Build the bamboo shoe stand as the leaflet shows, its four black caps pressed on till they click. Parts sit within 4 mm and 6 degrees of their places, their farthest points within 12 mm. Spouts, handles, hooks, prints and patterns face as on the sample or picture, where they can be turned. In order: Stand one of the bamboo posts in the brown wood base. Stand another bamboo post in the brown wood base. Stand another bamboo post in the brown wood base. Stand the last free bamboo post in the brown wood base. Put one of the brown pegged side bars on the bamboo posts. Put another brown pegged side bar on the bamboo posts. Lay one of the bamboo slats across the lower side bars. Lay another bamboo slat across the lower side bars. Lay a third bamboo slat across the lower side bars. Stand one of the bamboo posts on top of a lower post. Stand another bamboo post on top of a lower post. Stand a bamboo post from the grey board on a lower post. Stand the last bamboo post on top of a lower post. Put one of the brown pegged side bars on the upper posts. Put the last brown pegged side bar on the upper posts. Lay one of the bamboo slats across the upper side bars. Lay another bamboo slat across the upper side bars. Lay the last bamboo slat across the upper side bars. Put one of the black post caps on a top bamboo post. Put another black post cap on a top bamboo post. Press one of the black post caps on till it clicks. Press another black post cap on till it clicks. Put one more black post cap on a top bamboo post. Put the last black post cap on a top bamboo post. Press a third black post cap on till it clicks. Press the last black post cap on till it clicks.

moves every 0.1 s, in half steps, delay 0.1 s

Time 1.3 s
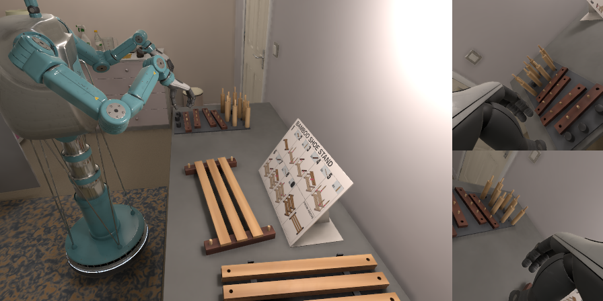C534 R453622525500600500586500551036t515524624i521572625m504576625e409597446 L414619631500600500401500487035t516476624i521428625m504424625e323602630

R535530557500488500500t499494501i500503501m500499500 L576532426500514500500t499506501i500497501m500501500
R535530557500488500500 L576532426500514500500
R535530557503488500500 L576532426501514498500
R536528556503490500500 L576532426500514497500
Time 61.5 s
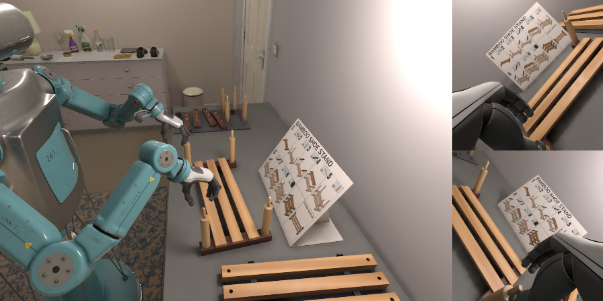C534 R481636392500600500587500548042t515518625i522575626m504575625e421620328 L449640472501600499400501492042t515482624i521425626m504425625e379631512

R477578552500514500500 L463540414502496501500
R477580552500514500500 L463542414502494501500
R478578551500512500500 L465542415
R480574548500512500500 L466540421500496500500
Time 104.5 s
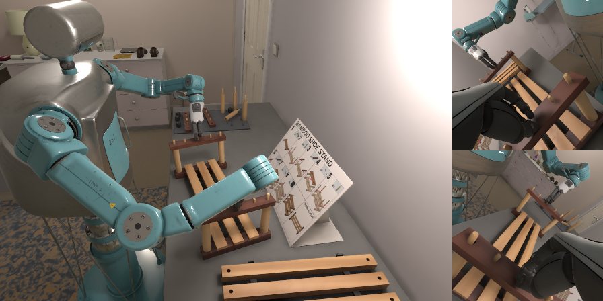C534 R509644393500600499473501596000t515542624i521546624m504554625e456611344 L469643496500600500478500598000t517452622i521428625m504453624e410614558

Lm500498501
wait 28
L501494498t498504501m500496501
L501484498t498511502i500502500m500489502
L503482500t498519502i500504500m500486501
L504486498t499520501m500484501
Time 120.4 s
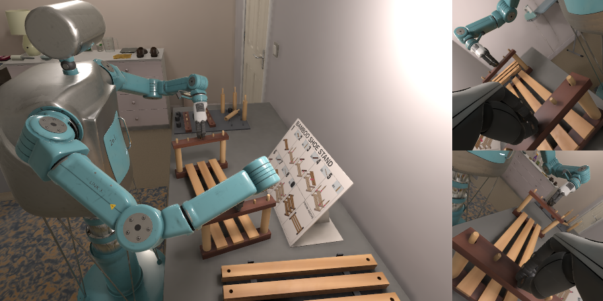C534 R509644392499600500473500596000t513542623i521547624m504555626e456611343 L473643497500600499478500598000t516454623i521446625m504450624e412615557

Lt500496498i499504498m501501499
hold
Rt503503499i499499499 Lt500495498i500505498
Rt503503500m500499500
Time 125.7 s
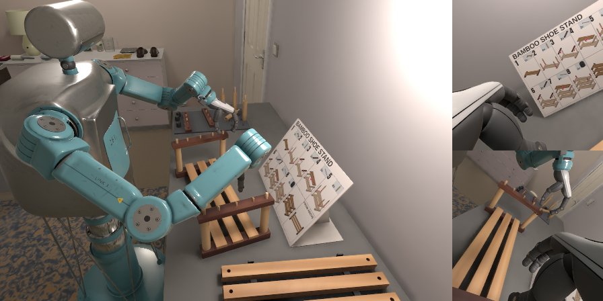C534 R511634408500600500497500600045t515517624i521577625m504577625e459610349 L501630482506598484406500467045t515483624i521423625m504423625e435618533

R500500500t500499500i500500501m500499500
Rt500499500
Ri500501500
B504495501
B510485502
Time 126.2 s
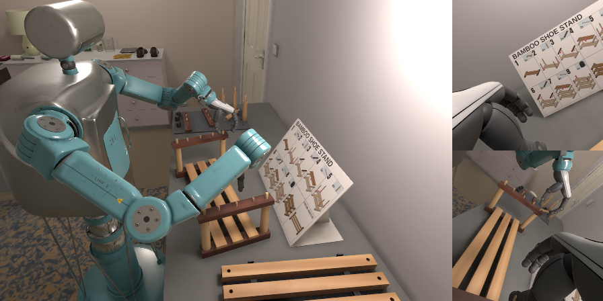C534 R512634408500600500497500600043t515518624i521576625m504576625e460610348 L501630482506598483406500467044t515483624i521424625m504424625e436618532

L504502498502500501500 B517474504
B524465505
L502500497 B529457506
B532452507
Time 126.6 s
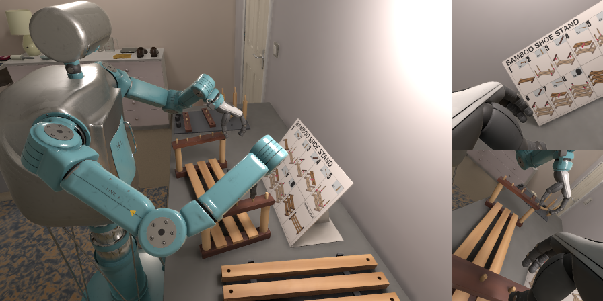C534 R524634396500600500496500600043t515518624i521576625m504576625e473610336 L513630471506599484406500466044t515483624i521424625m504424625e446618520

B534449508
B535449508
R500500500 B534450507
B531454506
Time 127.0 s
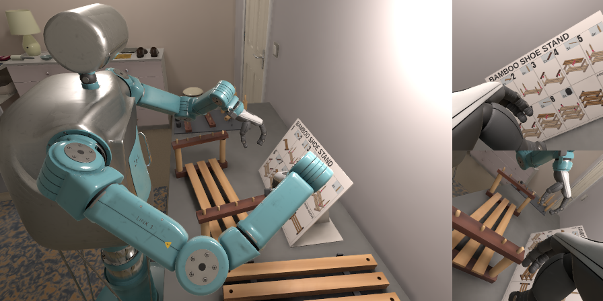C534 R541634381500600500493500600043t515518624i521576625m504576625e489610323 L528630456506599484407500464044t515483624i521424625m504424625e459618506

B526460506
B521468505
B515478504
B508488502
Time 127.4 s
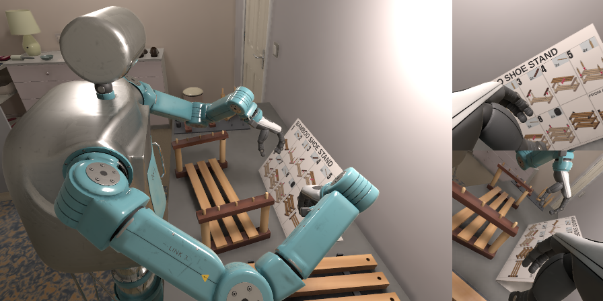C534 R555634369500600500492500600043t515518624i521576625m504576625e505610308 L541630443506599485407500462044t515483624i521424625m504424625e472618491

hold
hold
hold
hold
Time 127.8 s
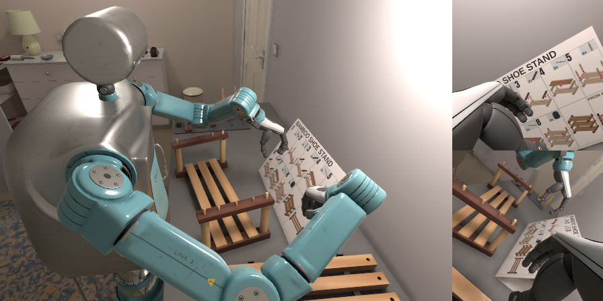C534 R556634368500600500491500600043t515518624i521576625m504576625e508610306 L542630442506599484407500462044t515483624i521424625m504424625e474618489

hold
hold
hold
R500522500
R501546498
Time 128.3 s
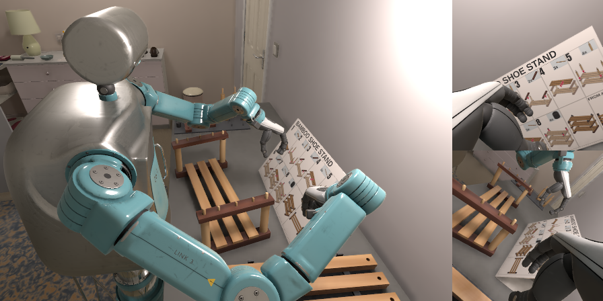C534 R557634368500600500492500600043t515518624i521576625m504576625e508610306 L542630442506599484407500462044t515483624i521424625m504424625e474618489

R500572497
R501586498
R501598498
R500600497
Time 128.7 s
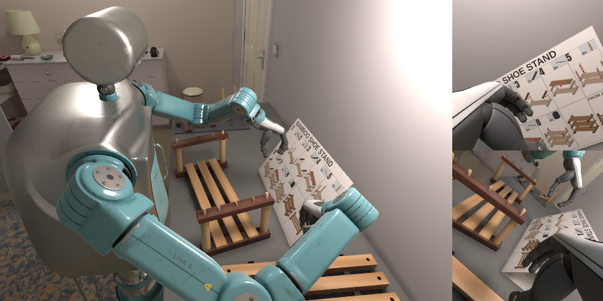C534 R557648368500600500492500600043t515518624i521576625m504576625e505616306 L543630442506599484407500462044t515483624i521424625m504424625e474618489

R500598497
R500590500
R501570498
R501550498
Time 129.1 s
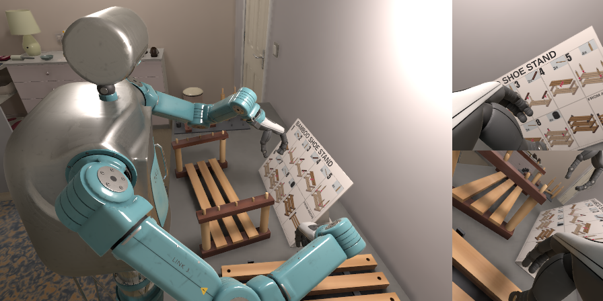C534 R557668367500600500491500600043t515518624i521576625m504576625e501623308 L543630442506599484407500462044t515483624i521424625m504424625e474618489

R500524500
R498508499
hold
R500500500
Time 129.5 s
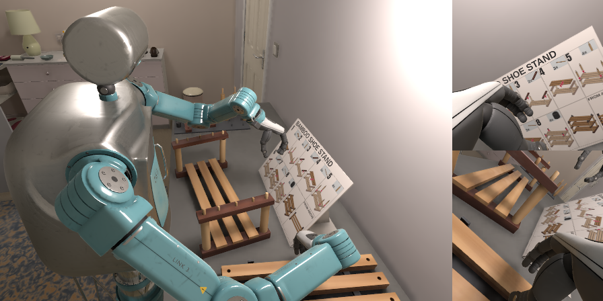C534 R557675367500600500491500600043t515518624i521576625m504576625e500625310 L543630442506599484407500462044t515483624i521424625m504424625e474618489

R500502500
R500514500499500502500
R500528500
R500532500
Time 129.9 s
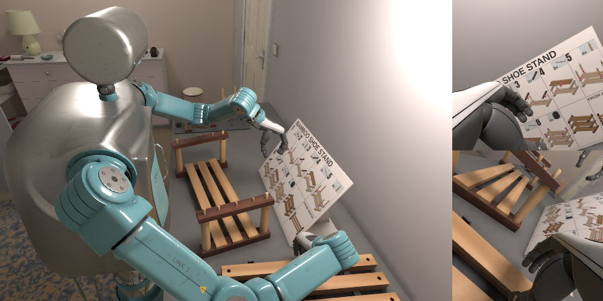C534 R557677367500600500492500600043t515518624i521576625m504576625e500625310 L543630442506599484407500462044t515483624i521424625m504424625e474618489

R499530502
R500518500
hold
hold
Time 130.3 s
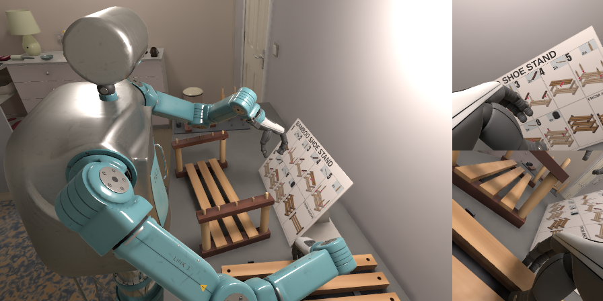C534 R557682367500600500491500600043t515518624i521576625m504576625e500626312 L543630442506599484407500462044t515483624i521424625m504424625e474618489

hold
Rt500505500i500495500m500495500 Lt500501500i500499500m500498500
hold
Ri500495500m500495500
Rt500504500i500495500m500495500
Ri500497500m500499500
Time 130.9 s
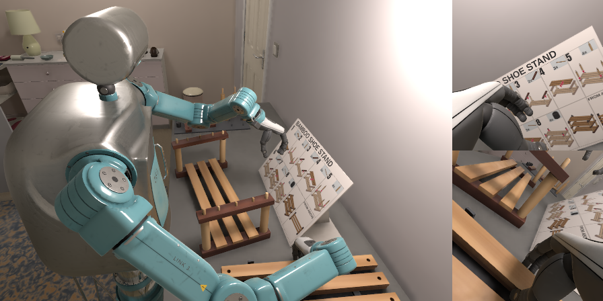C534 R557682367500600500491500600035t515522624i521572625m504572625e500626312 L543630442506599484407500462046t515483624i521423625m504422625e474618489

Rt501514497i500492498m500496499
Rt502524493i499486496m500493497
Rt502527492i499484495m500492497
Rt502527492i499482495m501490497
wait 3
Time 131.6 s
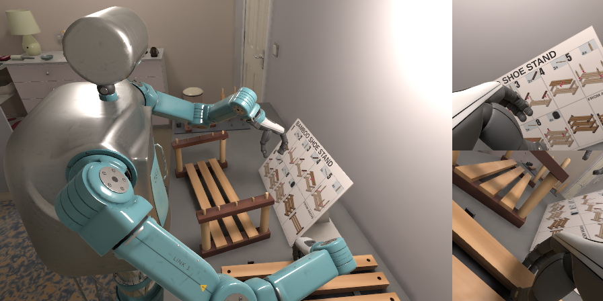C534 R557682367500600500492500600031t515524624i521570625m504570625e500626312 L543630442506599484407500462046t515484624i521423625m504422625e474618489

hold
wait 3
R500488500
R500466500 L500496500
R500438500 L500494500
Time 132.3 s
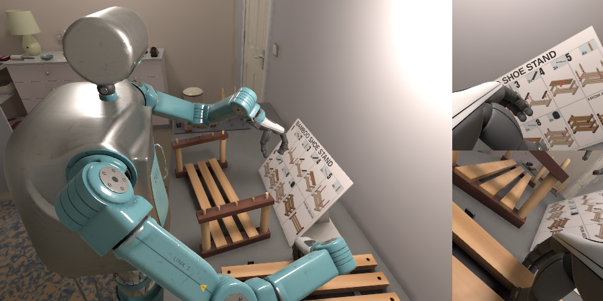C534 R557682367500600500491500600031t515524624i521570625m505570625e500626312 L543630442506599484407500462046t515484624i521423625m504422625e474618489

R500414500 L500492500
R500400500 L500492500
R500394500 L500492500
R500394503t503527491 L500492500
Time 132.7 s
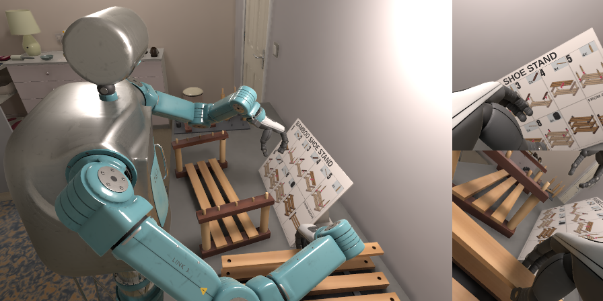C534 R557665367500600500492500600031t515524624i521570625m505570625e502622308 L543628442506599484407500462046t515484624i521423625m504422625e475617489

R501396506e523460492 L498492499
R499404514500504500500 L500492497
R500420524500510500500 L500490497
R499444529502518501500 L500488497
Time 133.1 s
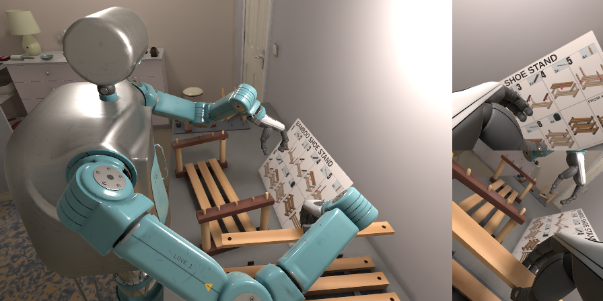C534 R557643368500600499493501600031t515524624i521570625m505570625e506614306 L543627442506599484407500462046t515484624i521423625m504422625e476616488

R500466524502528501500 L500488497
R500480517500534500500 L499490494
R499486514500536500500 L499490492
R500488517500536500500 L498490489
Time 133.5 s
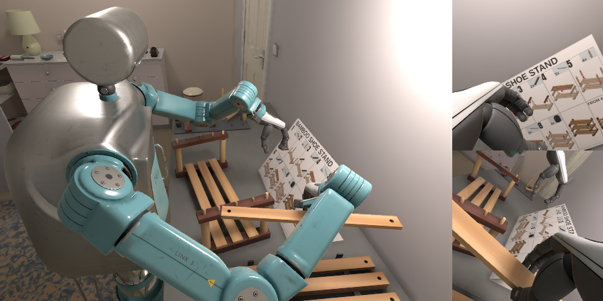C534 R557634373500600500511500599031t515524624i521570625m505570625e507613307 L542624441506599484407500462046t515484624i521423625m504422625e477615487

R500490517500536500500 L498490489500502500500
R500490517500536500500 L500492490500504500500
R499492519500536500500 L501494488500504500500
R499492519501536498500 L499496487
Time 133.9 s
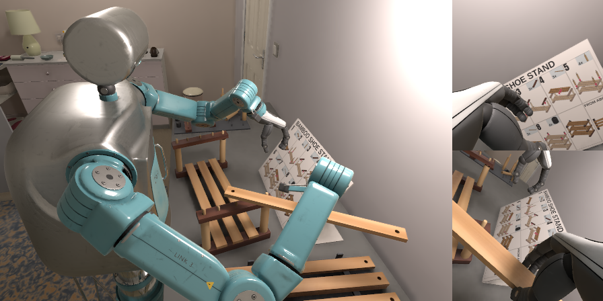C534 R557632377500600500541501591031t515524624i521570625m505570625e507614307 L542622438506599484407500464046t515484624i521423625m504422625e479614486

R498492520501536498500 L498498489500502500500
R499492522500536500500 L498498489
R499494522500536500500 L500498490500502500500
R500496520500536500500 L499498492500502500500
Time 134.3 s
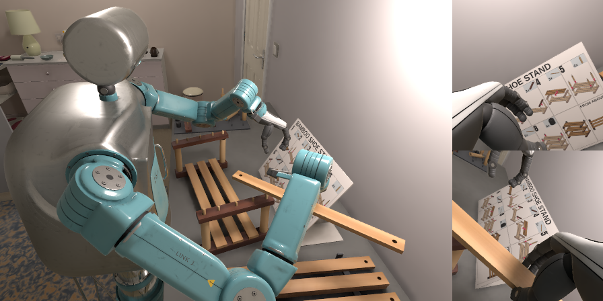C534 R556631381500600500561500579031t515524624i521570625m505570625e507615309 L542621436506599484406500465046t515484624i521423625m504422625e480614484

R499496522500536500500 L499500492
R499496522500536500500 L499500492500502500500
R498496523500536500500 L500500493
R498498523500536500500 L499500494
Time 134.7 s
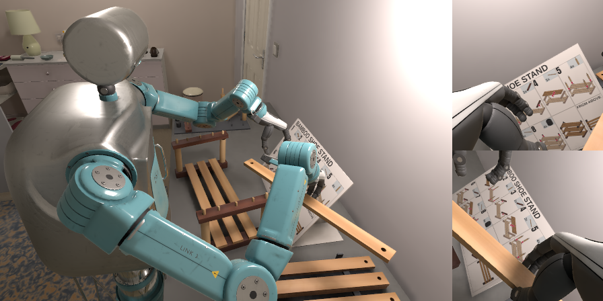C534 R556630386500600500582500557031t515524624i521570625m505570625e508616316 L542621434505599484406500466046t515484624i521423625m504422625e480614483

R499500522500534500500 L499500494
R499500519498530499500 L499500494
R499498514498522499500 L499500494498502499500
R500498510500514500500
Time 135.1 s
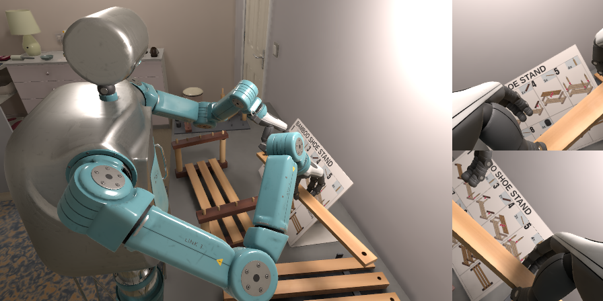C534 R556630390500600500592500538031t515524624i521570625m505570625e509617321 L542621433505599484406500466046t515484624i521423625m504422625e481614483

hold
hold
hold
hold
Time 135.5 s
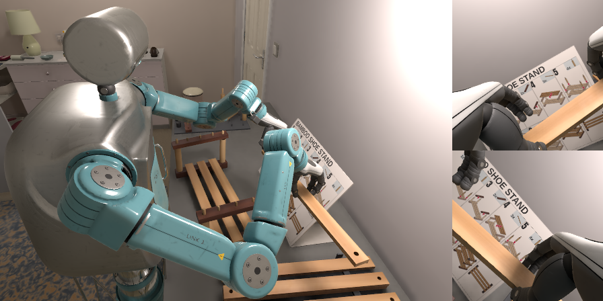C534 R556630392500600500595500532031t515524624i521570625m505570625e510617324 L542621433506598484406500467046t515484624i521423625m504422625e480614483

hold
hold
L499500502
hold
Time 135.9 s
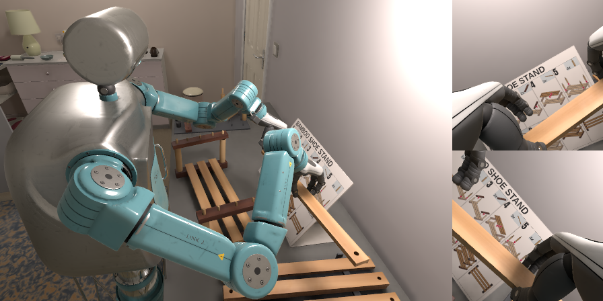C534 R556630392500600500595500532031t515524624i521570625m505570625e510617324 L542621433506598484406500467046t515484624i521423625m504422625e480614483

hold
hold
B498502500
B493507500
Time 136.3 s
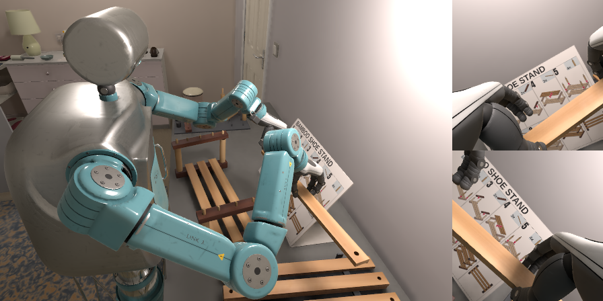C534 R556630392500600500595500533031t515524624i521570625m505570625e510617324 L542621433506598484406500467046t515484624i521423625m504422625e480614483

B485514500
B478521500
B471527500
L497498500 B465532500
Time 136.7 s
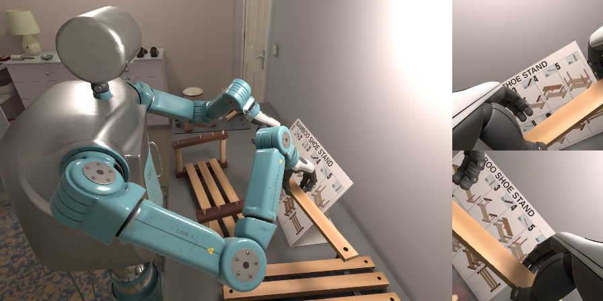C534 R549630396500600500595500533031t515524624i521570625m505570625e503617328 L535621437505599484406500467046t515484624i521423625m504422625e474614487

B460537500
B457541500
B454544500
B452545500
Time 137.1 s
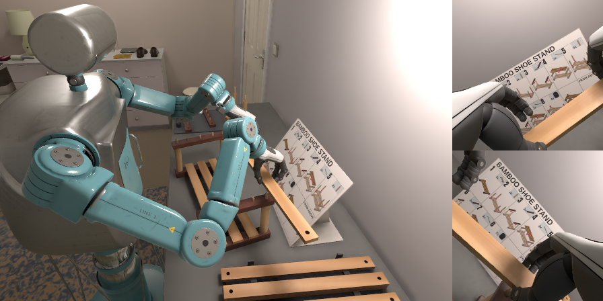C534 R529630408500600500595500533031t515524624i521570625m505570625e483617341 L515621449506598484406500467046t515484624i521423625m504422625e454614500

B452545500
B453544500
B455542500
B458539500
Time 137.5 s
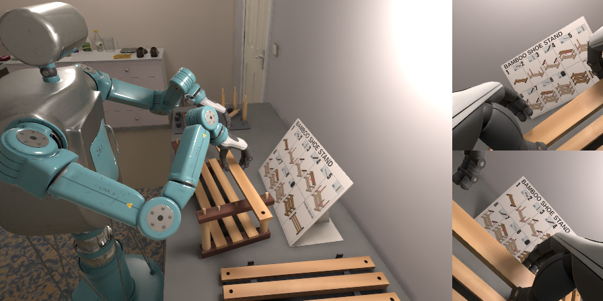C534 R504630424500600500595500533031t515524624i521570625m505570625e458617356 L490621465506598484406500467046t515484624i521423625m504422625e429614515

B463535500
B468530500
B474524500
B481518500
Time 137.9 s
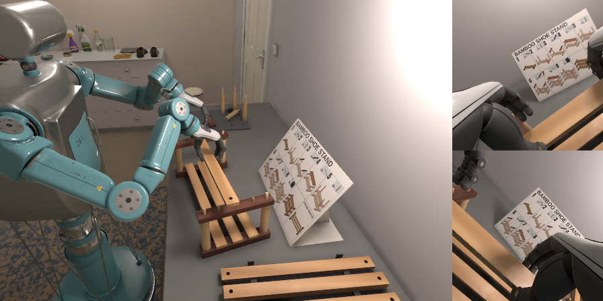C534 R484630437500600500595500533031t515524624i521570625m505570625e438617369 L470621478506598483406500467046t515484624i521423625m504422625e409614528

B488511500
hold
hold
hold
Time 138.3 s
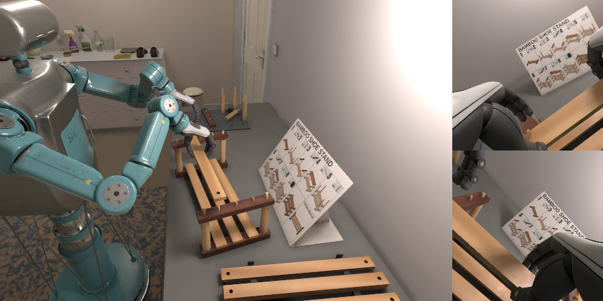C534 R477630441500600500595500533031t515524624i521570625m505570625e431617373 L463621482506598483406500467046t515484624i521423625m504422625e402614532

hold
hold
hold
hold
